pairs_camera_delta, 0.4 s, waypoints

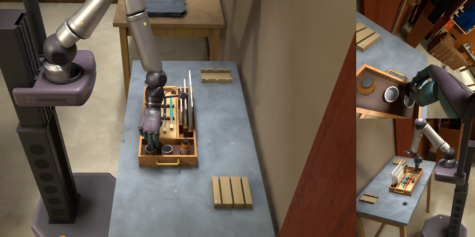R -84 88 1389, -1 74 67, -17 66 -73, 9, tips 15 31 124, 24 57 126, 5 53 125, -10 42 56, -22 42 51. Base. Camera 1108, 2 -74 -67

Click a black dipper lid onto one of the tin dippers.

position x=-24 y=+5 z=+30 rotation rx=-0.2 ry=+3.0 rz=+3.6 grip=-9 thumb thumb_x=+2 thumb_y=+14 thumb_z=-4 index index_x=-2 index_y=-10 index_z=-4 middle middle_x=+0 middle_y=-4 middle_z=-2 ring ring_x=+0 ring_y=+0 ring_z=+0 little little_x=+0 little_y=+0 little_z=+0 | base forward=+0 left=+0 turn_left=+0.0
